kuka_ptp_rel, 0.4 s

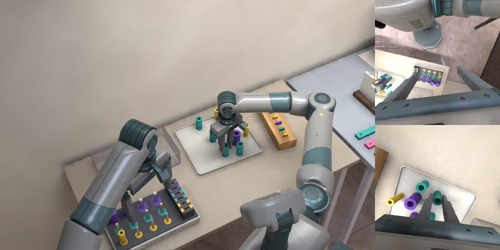R joints 89 68 -88 109 -90 91 -128, 538 -435 53, 0 0 -100, 21 98 0, 29. L joints 145 32 -88 101 144 -108 80, 369 132 488, 0 0 -100, 0 100 0, 128. Torso joints 613. Base. Camera -198 573 1550, 46 -49 -74, -76 -65 -4

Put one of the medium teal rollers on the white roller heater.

R: PTP_REL {A1 3.10, A2 -0.29, A3 2.01, A4 -0.18, A5 2.63, A6 4.27, A7 0.27}
R: GRIP(0.1)
L: PTP_REL {A1 0.02, A2 0.05, A3 0.01, A4 0.06, A5 0.02, A6 0.01, A7 0.02}
